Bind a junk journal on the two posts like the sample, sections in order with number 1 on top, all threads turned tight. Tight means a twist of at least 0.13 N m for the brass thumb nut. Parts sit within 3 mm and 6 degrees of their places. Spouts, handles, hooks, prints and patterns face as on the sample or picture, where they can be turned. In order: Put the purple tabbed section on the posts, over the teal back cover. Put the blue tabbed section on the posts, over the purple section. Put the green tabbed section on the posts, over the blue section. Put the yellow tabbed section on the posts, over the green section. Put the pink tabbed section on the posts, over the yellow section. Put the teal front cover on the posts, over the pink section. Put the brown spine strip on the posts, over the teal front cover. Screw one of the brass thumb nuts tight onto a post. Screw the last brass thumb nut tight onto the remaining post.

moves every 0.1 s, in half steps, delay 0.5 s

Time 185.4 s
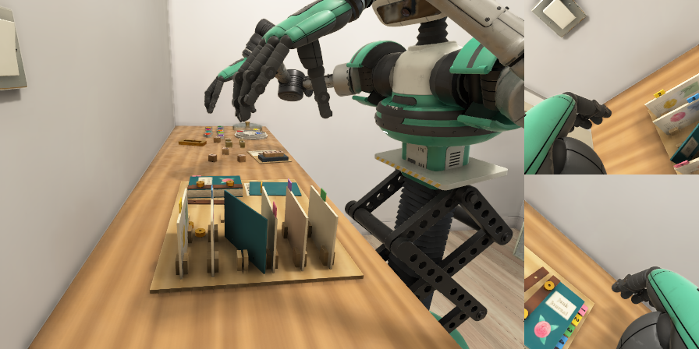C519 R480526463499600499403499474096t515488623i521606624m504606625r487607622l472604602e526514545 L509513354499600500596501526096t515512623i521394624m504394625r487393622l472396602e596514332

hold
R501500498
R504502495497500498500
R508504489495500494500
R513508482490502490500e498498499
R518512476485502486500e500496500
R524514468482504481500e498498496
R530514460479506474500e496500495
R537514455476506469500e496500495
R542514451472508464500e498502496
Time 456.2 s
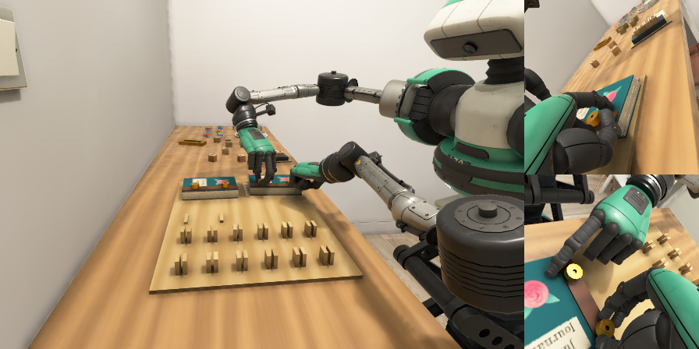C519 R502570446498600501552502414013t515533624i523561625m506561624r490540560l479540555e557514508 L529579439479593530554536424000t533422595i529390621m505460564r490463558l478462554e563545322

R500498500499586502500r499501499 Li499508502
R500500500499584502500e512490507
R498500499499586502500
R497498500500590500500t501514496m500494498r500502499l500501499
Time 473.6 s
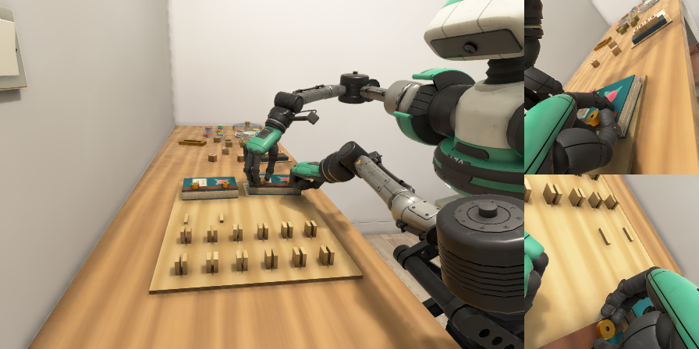C519 R502570446498600502435500424024t515527624i523566625m507566625r490540566l478539560e577514524 L529579439479593530554536424000t533422595i529390621m505460564r490463558l478462554e563545322

R500500500501394498500 Li499509502
R500502500501394498500e431498422 Li499508502
R498502499503394500500 Li499508502
R498500499502394501500e447486417
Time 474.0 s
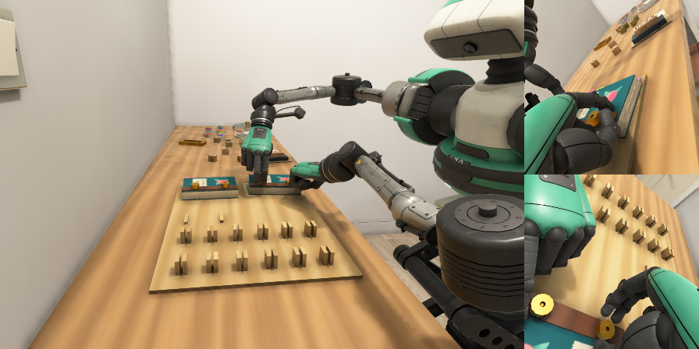C519 R502570447498600501498501400025t515527624i523566625m507566625r490540566l478539560e570515520 L529579439479593529554536424000t533422595i529390621m505460564r490463558l478462554e563545322

R500500500503392500500
R500498503504392501500
R502502501504418501500e480492454 Li499509503
R499500502503460500500
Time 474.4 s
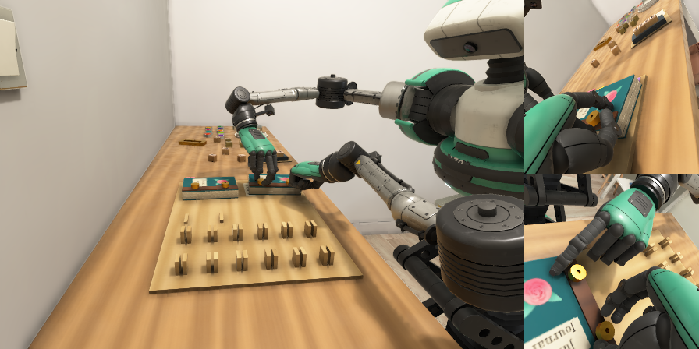C519 R502570446498600499570501428025t515527624i523566625m507566625r490540566l478539560e555517506 L529579439479593529554536424000t533422595i529390621m505460564r490463558l478462554e563545322

hold
hold
hold
Li500509503
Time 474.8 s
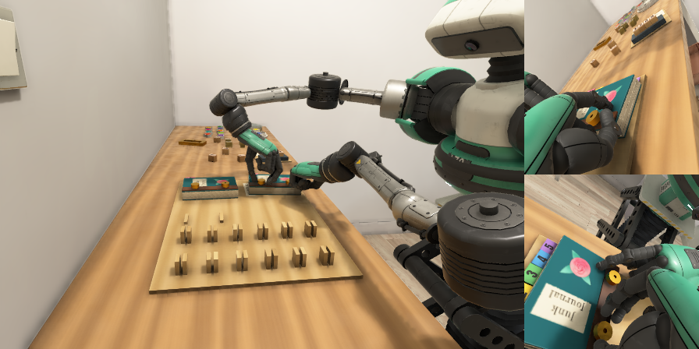C519 R502570446499600499600501498025t515527624i523566625m507566625r490540566l478539560e546515490 L529579439479593529554536424000t533422595i529390621m505460564r490463558l478462554e563544322

Rt500502500i500498500m500498500
R500502500t500504500i500496500m500496500
Rm500496500
Rt500499500i500501500m500501500
Rt500504499i500500499m500500499r500500499l500500499
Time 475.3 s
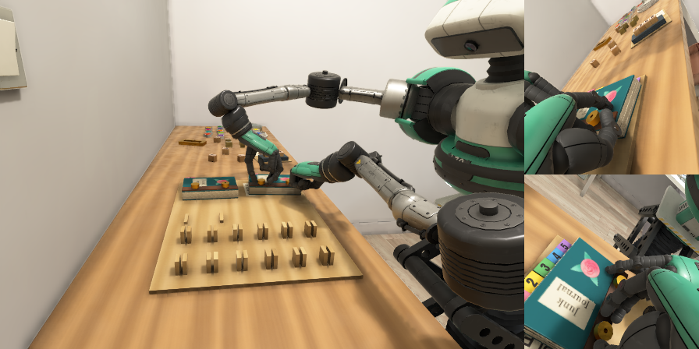C519 R502570446499600500600501508025t515527624i523566625m507566625r490540566l478539560e545514487 L529579439479593529554536424000t533422595i529390621m505460564r490463558l478462554e563544322

Rt501510498i500497499m499497499r500500497l501500497
R500500500500506500500t501516495i499493498m499493497
R500500500500544500500m500494498r500500497l501501497
R499500502500586500500t501515496i499494499m500495499r500500497e522504547 Li499509504
R500500503499606502500t502514496m500496499r500500497l500500498
R500500503499610502500r500500497l500500498
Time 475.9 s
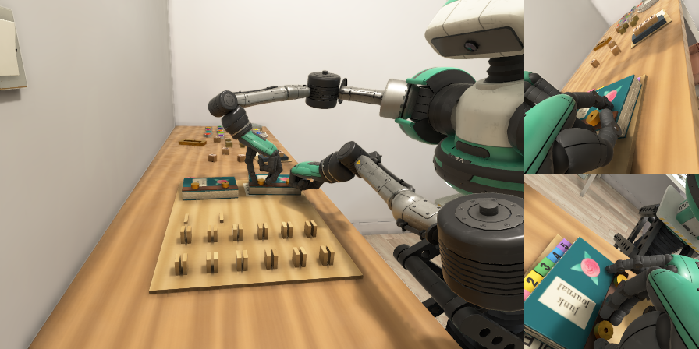C519 R502570446499600500600501508021t515528624i523564625m507564625r490540566l478539559e545514487 L529579439479593529554536424000t533422595i529390621m505460564r490463558l478462554e563544322

R500500503497610500500t503515496i499493498m500495498l500500498e554502584 Li499507503
R500500500496602499500r500501497l500501498 Li499508503
R500500500497566498500 Li499507502
R500500500498526499500 Li499508502
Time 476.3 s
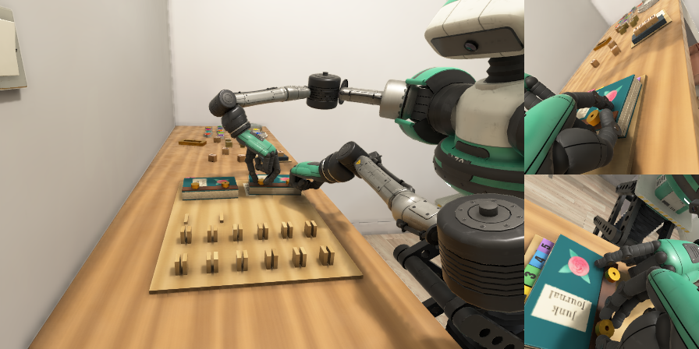C519 R501571446498600500599502486014t515532623i523561624m506560623r490540562l479540556e547515492 L529579439479593530554536424000t533422595i529390621m505460564r490463558l478462554e563544322

R500500500r500501499l500501498 Li500507502
hold
R500500500500506500500t502510497i500496499m500497499r500501499 Li499507502
R500502500500544500500r499501499
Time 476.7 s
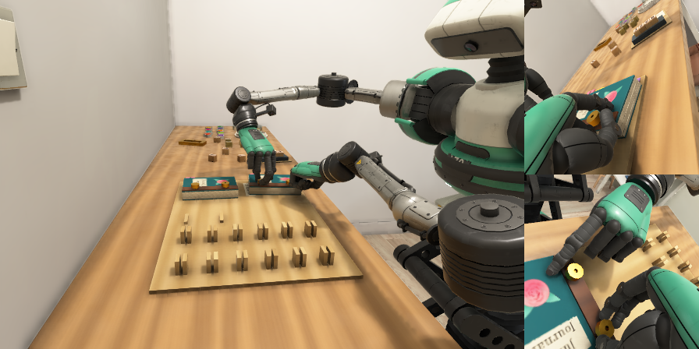C519 R501570446498600501551502414013t515532624i523560625m506560624r490540559l479540553e557516508 L529579439479593530554536424000t533422595i529390622m505460564r490463558l478462554e563545322

R500502500500584500500r499501499e556496552
R500500500499602502500t503511497 Li499508502
R500500500499598502500t503513496i499494498m500495498
R498500499497564500500t503515496i498493498r500501500e538494526
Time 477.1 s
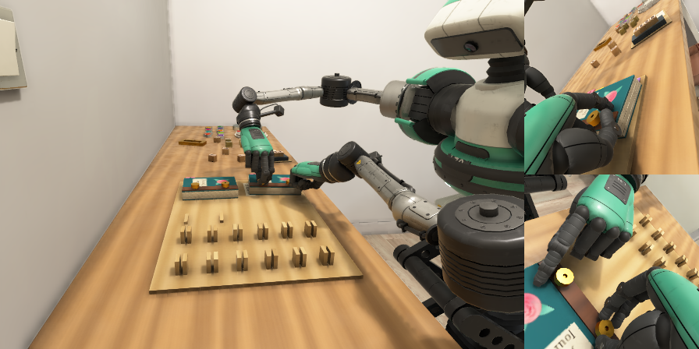C519 R501570446498600500541501409013t515532624i523561625m506560624r490541557l478541551e559516510 L529579439479593530554536424000t533422595i529390622m505460564r490463558l478462554e563545322

R500500497t503515495
Rt503516495i499492498m499493498 Li500508502
R498500499502500501500m499494498
hold
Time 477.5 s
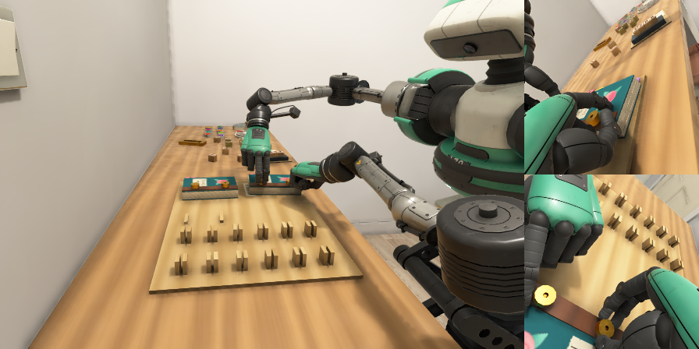C519 R501570446498600501491501400013t515532624i524561625m506560624r490542556l478542551e569515519 L529579439479593530554536424000t533422595i528390621m505460564r490463558l478462554e563545322

hold
R500502500500534500500t502514496i498494498m500496499 Li500508503
R500502500500568500500t502513497
R500500500499566502500t502512497i498495498m500497499 Li499508503
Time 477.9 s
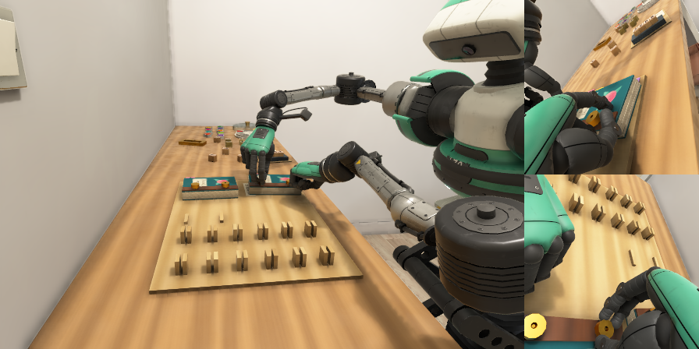C519 R501570446498600500463499407013t515532624i523560625m506559624r490543556l478542551e573515522 L529579439479593530554536424000t533422595i529390621m505460564r490463558l478462554e563545322

R498500499499536502500t502511497i499495498 Li499509503
Rt502509498i500496499m500498499
Rt502508498i500497499
hold
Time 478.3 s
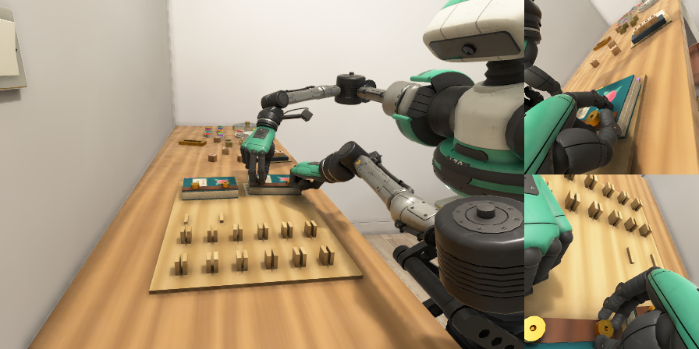C519 R501570446498600501460500408013t516532624i524560625m506559624r490543556l478542551e575515523 L529579439479593529554536424000t533422595i529390621m505460564r490463558l478462554e563545322

R500502500501514498500t502507498m500499499 Li499508503
R500502500501548498500l500500501e500488500
R500502500500570500500t502509498i499496499m500498499r500500501
R497500500499554502500t503512496i499494498m500496498 Li500508503
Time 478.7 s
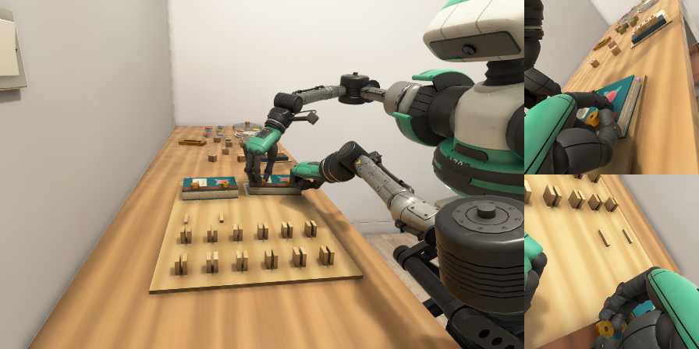C519 R501570446497600500429498429013t515531624i524560625m506559625r490543556l478542551e577515525 L529579439479593529554536424000t533422595i529390621m505460564r490463558l478462554e563545322

R497500500499524502500t503516495i498492497m500494498r500500499
Rr500500499
Rt503517495m500494498l501500499
R497500500500502500500 Li500508502
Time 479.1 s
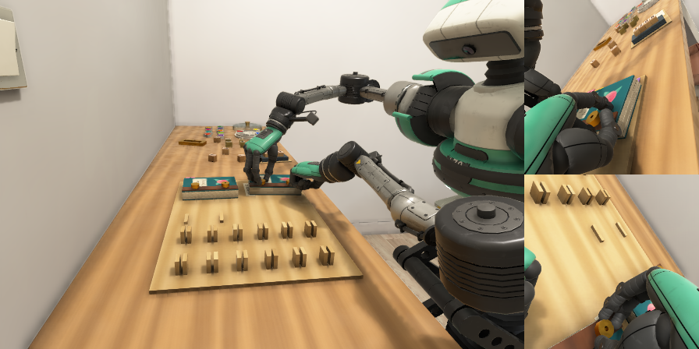C519 R501570446498600501423499436014t515531624i524560625m506560624r490543556l478542551e577514524 L529579439479593530554536424000t533422595i529390621m505460564r490463558l478462554e563545322

R500502500501536498500e484510491
R500502500500576497500t503516495i499493498m500495498
R498500499500566500500t502514496m500495498
R498500499500530503500t502513496i499493498m500496498 Li499507503
